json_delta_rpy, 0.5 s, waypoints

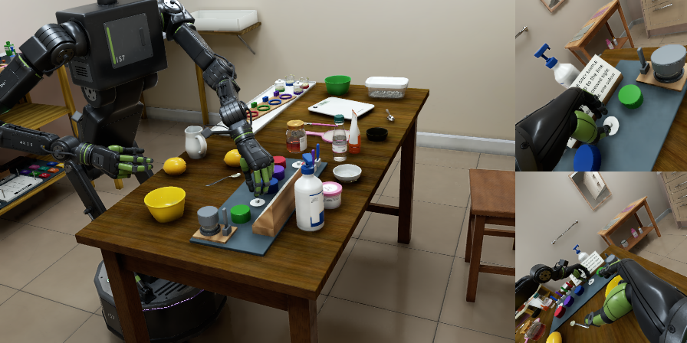R 379 -222 912, 41 88 -26, 90 -43 -1, 84, tips 15 -3 125, 24 95 127, 7 96 126, -10 40 66, -21 39 60. L 639 -58 808, 4 -6 -100, -97 24 -5, 19, tips 15 -30 125, 24 -64 125, 6 -64 125, -10 -40 66, -21 -39 60. Base. Camera 1536 -994 1514, -61 65 -45, 75 65 -9

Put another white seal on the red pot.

{"right": {"position": {"x": 0.1, "y": 0.0, "z": 0.0}, "rotation": {"roll": 0.0, "pitch": -0.1, "yaw": 0.0}, "thumb": {"thumb_x": 0.1, "thumb_y": -0.1, "thumb_z": 0.0}, "index": {"index_x": 0.4, "index_y": 4.3, "index_z": -1.8}, "middle": {"middle_x": 0.0, "middle_y": -0.1, "middle_z": 0.0}, "ring": {"ring_x": -0.1, "ring_y": 0.0, "ring_z": -0.1}, "little": {"little_x": 0.3, "little_y": -0.1, "little_z": 0.1}}, "left": {"position": {"x": -2.0, "y": 1.9, "z": -0.5}, "thumb": {"thumb_x": 0.1, "thumb_y": -0.1, "thumb_z": 0.0}, "index": {"index_x": 0.2, "index_y": -0.5, "index_z": 0.2}, "middle": {"middle_x": -0.1, "middle_y": 0.0, "middle_z": -0.2}, "ring": {"ring_x": 0.0, "ring_y": -0.1, "ring_z": 0.0}, "little": {"little_x": 0.3, "little_y": 0.1, "little_z": 0.1}}, "base": {"forward": -0.1, "left": 0.0, "turn_left": 0.0}}
